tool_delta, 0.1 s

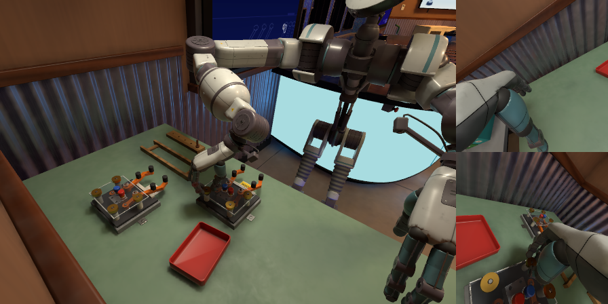R -47 518 550, -4 100 0, -100 -4 -4, 16, tips 15 39 152, 35 75 154, 7 76 154. L 311 358 222, -1 100 0, 55 1 84, 119, tips 21 14 152, 30 -130 154, 6 -130 154. Base. Camera 600, 2 56 83, 100 -4 0

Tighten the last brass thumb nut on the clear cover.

R502501500500500502501t500499500i500501500m500501500 L500499501i500500500m500500500 B500500500
